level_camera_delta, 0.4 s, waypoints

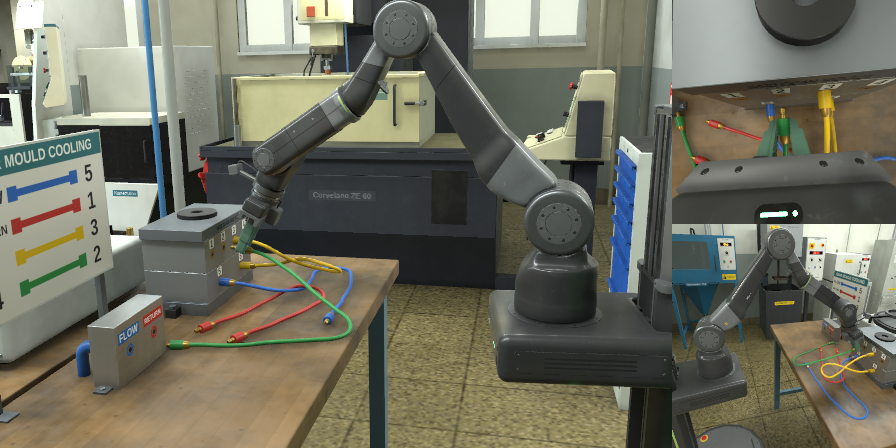R -211 396 1464, -43 89 11, 26 0 97, 16. Base. Camera 527, -1 23 97, 100 3 0

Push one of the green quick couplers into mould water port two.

R494499502499500491484 B500500500
